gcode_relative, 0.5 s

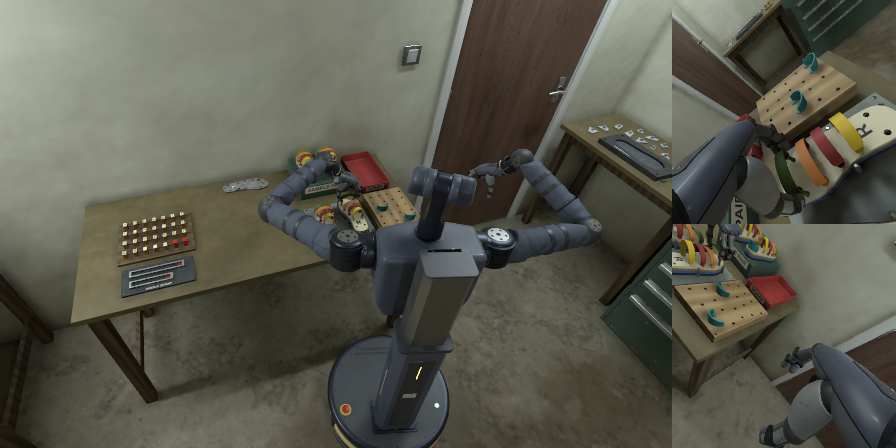R 461 -331 169, 0 0 -100, 82 57 0, 82, tips 15 -2 124, 24 95 125, 6 95 125, -10 41 66, -21 39 59. L 553 171 54, -1 0 -100, -28 96 0, 61, tips 15 -9 125, 24 -84 125, 7 -85 125, -10 -43 56, -22 -42 51. Base. Camera -714 337 1143, 71 -7 -70, -6 -100 4

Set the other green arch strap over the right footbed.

T1 G91 G1 X0.0 Y0.0 Z0.0 A0.0 B0.0 C0.0 S81.7
T2 G91 G1 X0.2 Y-0.1 Z-11.8 A0.0 B0.0 C0.0 S45.6
